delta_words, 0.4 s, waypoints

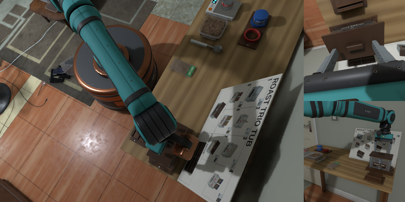R -84 704 127, -1 100 1, 48 0 88, 85. Camera 1640, -17 92 35, 98 18 0

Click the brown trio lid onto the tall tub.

R left 33 up 66 away 19 tipaway 0 open 25
